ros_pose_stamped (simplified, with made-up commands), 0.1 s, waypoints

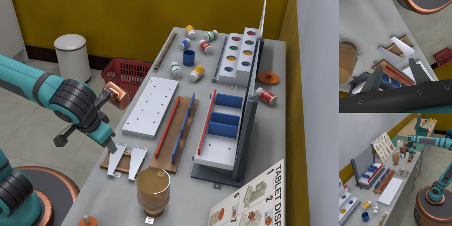R 478 57 174, 4 37 -93, -95 30 8, 60. Base. Camera 890 -531 868, -26 72 -64, 93 36 2
pose: {position: {x: 0.4776, y: 0.0567, z: 0.1737}, orientation: {x: -0.574, y: 0.797, z: 0.140, w: 0.125}}
gripper: {position: 0.0601}
base: {forward: 0.0000, left: 0.0000, turn_left: 0.000}

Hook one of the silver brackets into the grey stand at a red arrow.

pose: {position: {x: 0.4563, y: 0.1115, z: 0.1107}, orientation: {x: -0.681, y: 0.696, z: 0.170, w: 0.149}}
base: {forward: 0.0001, left: -0.0003, turn_left: 0.000}
